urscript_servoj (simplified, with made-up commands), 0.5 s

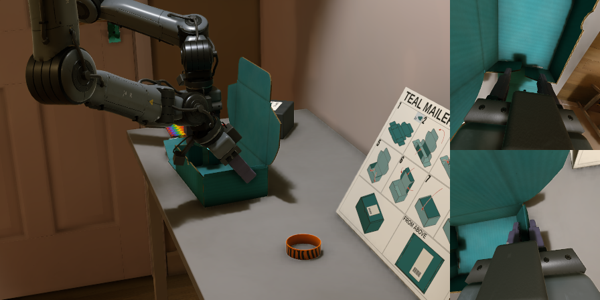R joints -6 14 -43 83 23 -39 24, 419 -116 63, 60 3 -80, 4 -100 -1, 21. L joints 18 17 -44 76 -62 -62 13, 381 100 78, 2 -2 -100, -100 -3 -2, 57. Torso joints 730. Base. Camera -62 -1580 706, 27 90 -36, 95 -30 -4
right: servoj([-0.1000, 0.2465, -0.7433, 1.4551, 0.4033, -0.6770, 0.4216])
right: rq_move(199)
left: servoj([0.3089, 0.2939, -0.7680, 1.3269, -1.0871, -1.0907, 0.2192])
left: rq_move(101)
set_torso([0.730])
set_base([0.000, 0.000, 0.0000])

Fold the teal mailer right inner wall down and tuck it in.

right: servoj([-0.0906, 0.2347, -0.7303, 1.3695, 0.3713, -0.6206, 0.4500])
right: rq_move(227)
left: servoj([0.3146, 0.2777, -0.7452, 1.3057, -1.1305, -1.1078, 0.2401])
left: rq_move(95)
set_torso([0.727])
set_base([0.000, 0.000, 0.0011])
